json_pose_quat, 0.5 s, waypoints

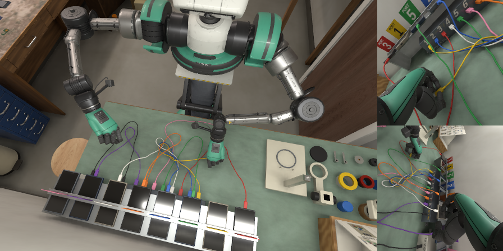R 483 -287 235, 35 -16 -92, 42 91 1, 15, tips 17 26 106, 18 68 108, 6 43 74, -10 40 66, -22 39 60. L 415 109 -1, 3 6 -100, -100 -5 -3, 1, tips 17 -36 104, 18 -61 107, 6 -44 74, -10 -41 66, -21 -39 59. Base. Camera 671 56 909, -41 -9 -91, -20 98 0
{"right": {"position": [0.483, -0.287, 0.235], "rotation": [0.192, 0.212, 0.957, -0.039], "gripper": 0.015, "thumb": [0.017, 0.026, 0.106], "index": [0.018, 0.068, 0.108], "middle": [0.006, 0.043, 0.074], "ring": [-0.010, 0.040, 0.066], "little": [-0.022, 0.039, 0.060]}, "left": {"position": [0.415, 0.109, -0.001], "rotation": [0.032, -0.725, 0.688, 0.009], "gripper": 0.001, "thumb": [0.017, -0.036, 0.104], "index": [0.018, -0.061, 0.107], "middle": [0.006, -0.044, 0.074], "ring": [-0.010, -0.041, 0.066], "little": [-0.021, -0.039, 0.059]}, "base": [0.000, 0.000, 0.000]}

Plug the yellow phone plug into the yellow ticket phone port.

{"right": {"position": [0.484, -0.287, 0.234], "thumb": [0.018, 0.026, 0.106], "middle": [0.006, 0.044, 0.074], "ring": [-0.010, 0.040, 0.065], "little": [-0.021, 0.039, 0.059]}, "left": {"position": [0.415, 0.110, -0.007], "rotation": [0.032, -0.725, 0.688, 0.012], "gripper": 0.000, "thumb": [0.018, -0.042, 0.102], "index": [0.019, -0.053, 0.104], "middle": [0.006, -0.044, 0.071], "ring": [-0.010, -0.041, 0.063], "little": [-0.021, -0.039, 0.056]}}
